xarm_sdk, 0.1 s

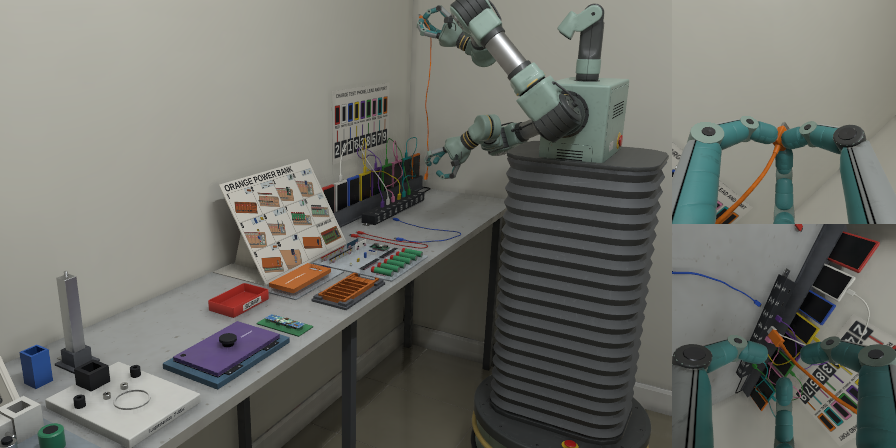R 500 -33 220, 77 -2 -64, 63 -5 77, 37, tips 0 -26 132, 22 13 132, -23 13 132. L 557 -32 702, 91 0 42, -42 0 91, 9, tips 0 6 131, 14 -8 132, -14 -8 132. Base. Camera -401 1960 679, 52 -80 -29, -84 -54 0
right.set_servo_cartesian([499.9, -33.2, 219.8, 129.5, -1.5, 87.3])
right.set_gripper_position(218)
right.move_thumb(0.0, -26.2, 132.3)
right.move_index(22.2, 13.4, 132.3)
right.move_middle(-22.9, 13.4, 132.3)
left.set_servo_cartesian([557.2, -32.5, 701.7, 65.0, 0.0, 90.2])
left.set_gripper_position(56)
left.move_thumb(0.0, 6.2, 131.5)
left.move_index(13.9, -7.7, 132.4)
left.move_middle(-14.0, -7.8, 132.3)
base.move(0.0, 0.0, 0.0)

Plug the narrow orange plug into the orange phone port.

right.set_servo_cartesian([514.8, -33.0, 195.9, 124.6, -4.1, 84.0])
right.set_gripper_position(219)
right.move_thumb(0.0, -26.4, 132.2)
right.move_index(22.1, 13.4, 132.4)
right.move_middle(-22.6, 13.3, 132.2)
left.set_servo_cartesian([557.3, -32.3, 701.9, 65.0, 0.0, 90.2])
left.set_gripper_position(0)
left.move_thumb(0.0, -4.9, 122.5)
left.move_index(-12.1, 2.3, 108.4)
left.move_middle(12.0, 3.2, 108.3)
